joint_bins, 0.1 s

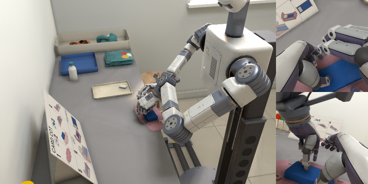R joints -31 62 -19 121 44 20 19, 374 -192 76, 42 66 -62, 74 15 66, 91, tips 3 -11 119, 21 96 125, 4 96 125, -12 96 122, -28 96 107. L joints 49 -2 -90 100 11 -99 107, 402 -153 39, 3 -18 -98, -98 -18 0, 31, tips 14 -16 124, 15 -80 125, 6 -44 74, -10 -40 66, -22 -38 59. Torso joints 754. Base. Camera 601 970 917, -12 -83 -55, -99 16 -2

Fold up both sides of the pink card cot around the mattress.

121 126 124 122 120 146 126 223 130 130 129 128 128 128 128 128 128 128 128 128 128 128 128 128 128 128 128 128 128 128 98 129 129 128 128 128 128 128 128 128 128 128 128 128 128 128 128 128 128 128
